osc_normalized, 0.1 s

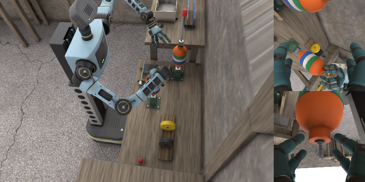R 420 10 973, -39 53 -75, -81 -59 1, 56, tips 19 -36 131, 19 36 132, -19 35 131, -19 -35 131. L 460 243 1012, 52 -52 -67, 59 -35 73, 112, tips 19 66 131, 19 -66 131, -19 -66 131, -19 66 131. Base. Camera 556 -884 2125, -16 53 -83, 98 16 -8

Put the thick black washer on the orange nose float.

[0.014, -0.017, 0.020, 0.000, 0.000, 0.000, -0.02, 0.000, 0.000, 0.000, 0.000, 0.000, 0.000, 0.000, 0.000, 0.000, 0.000, 0.000, 0.000, -0.006, -0.004, -0.028, -0.003, 0.001, -0.007, -0.99, 0.000, -0.019, 0.000, 0.000, 0.019, 0.000, 0.000, 0.015, -0.001, 0.000, -0.019, 0.000, 0.000, 0.000, 0.000]
